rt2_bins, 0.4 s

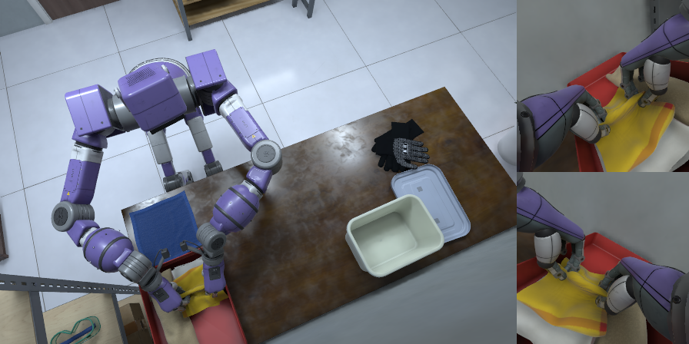R 677 -108 36, 2 20 -98, 98 19 6, 1, tips 17 41 122, 23 58 124, 6 57 124, -10 43 56. L 673 -18 35, 3 -19 -98, -99 11 -5, 1, tips 16 -41 122, 23 -57 125, 6 -56 124, -10 -43 55. Base. Camera 768 123 1200, -33 11 -94, 33 94 0

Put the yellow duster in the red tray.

0 128 128 123 128 128 128 255 128 128 128 128 128 128 128 128 128 128 128 128 128 128 124 128 128 128 255 128 128 128 128 128 128 128 128 128 128 128 128 128 128 128
